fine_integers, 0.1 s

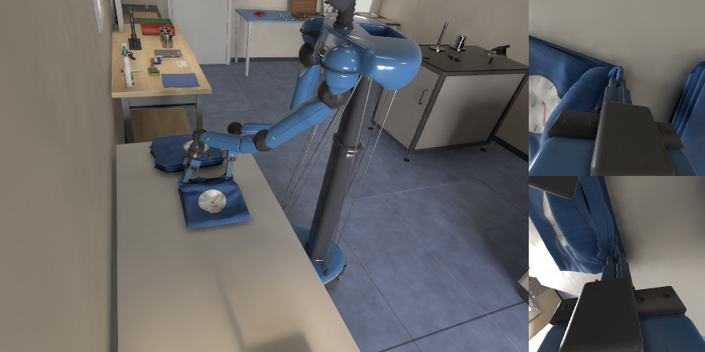R 436 -13 47, 11 51 -85, 11 -86 -50, 6. L 643 42 48, 32 30 -90, 41 -90 -16, 5. Base. Camera 464 1333 1061, -12 -79 -60, -99 8 10
43646,-1342,4723,-26052,-1019,-1816,646,64269,4230,4763,-27918,-5488,-5565,459,0,0,0

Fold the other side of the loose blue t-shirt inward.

43653,-1484,4608,-26067,-1003,-1810,631,64324,4107,4629,-28020,-5623,-5652,0,1,7,1
